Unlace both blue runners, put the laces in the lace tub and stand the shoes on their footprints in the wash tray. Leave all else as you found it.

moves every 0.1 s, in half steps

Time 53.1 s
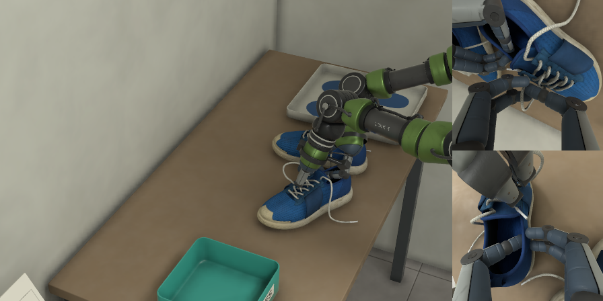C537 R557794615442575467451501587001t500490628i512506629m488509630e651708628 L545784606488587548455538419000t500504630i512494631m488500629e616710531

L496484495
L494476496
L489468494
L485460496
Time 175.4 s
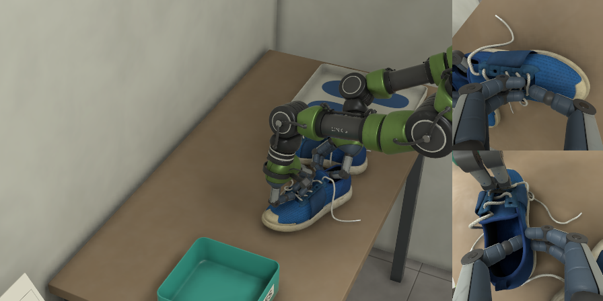C537 R557794614442574467451500587000t500490628i512505629m488510631e651708628 L540792593534591524426542448005t500510626i512488628m488488628e599706541

Lt500497499i500504499m500504499
Lt500507506i500497504m500497504
Lt500504504i500497504
Li500496505m500497505
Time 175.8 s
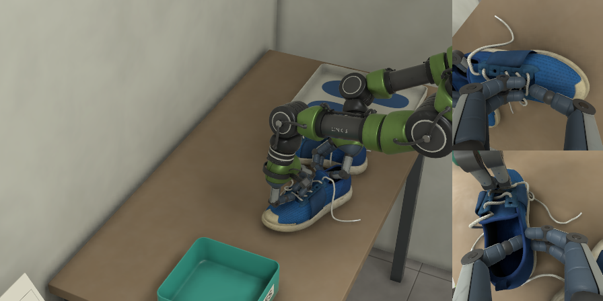C537 R557794614442574467451500587000t500490628i512505629m488510631e651708628 L540792593534591524426542448006t500511628i512488629m488488629e599706541

Lt500503502
Lt500499502i500500503m500501503
Lt500497501i500503501m500504501
Lt500496501i500504501
Lt500496500i500504500m500499500
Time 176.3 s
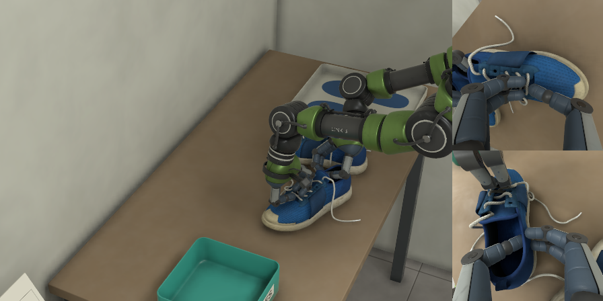C537 R557794614442574467451500587000t500490628i512505629m488510631e651708628 L540792593534591524426542448003t500509629i512489630m488489630e599706541

Lt500495501i500499501
Lt500495500
Lt500495500
Lt500498498i500502501m500501501
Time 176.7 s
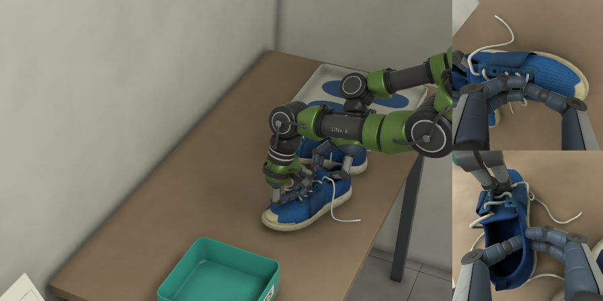C537 R557794614442574468451500587000t500490628i512505629m488510631e651708628 L540792593534591524426542448000t500504630i512489629m488488629e599706541

Lt500493494i500507498m500507499
Lt500488489i500512495m500511496
Lt500487488i500513494m500512494
Lt500490492
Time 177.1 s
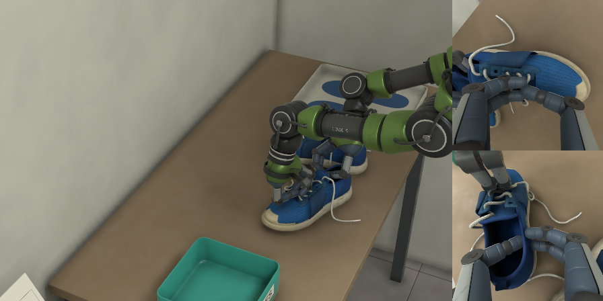C537 R557794615442574467452500588000t500490628i512505629m488510631e651708628 L540792594534591524426542448000t500499625i512490628m488490628e599706541

Lm500511495
hold
hold
L500506496
L500504496
hold
hold
Li500512495
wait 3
L500504496501498502500
